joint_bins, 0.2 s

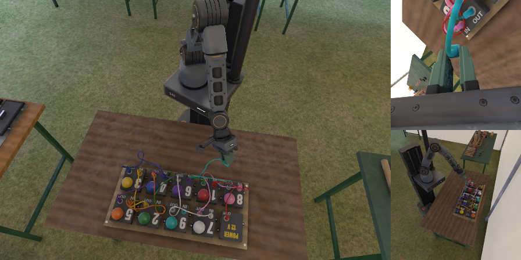R joints -47 24 124 101 8 -30, 363 358 211, 27 48 -83, -29 -78 -55, 13. Torso joints 563. Base. Camera 785 444 1058, -46 -27 -84, -54 84 3

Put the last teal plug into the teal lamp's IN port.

129 130 123 117 116 135 0 128 128 128 128
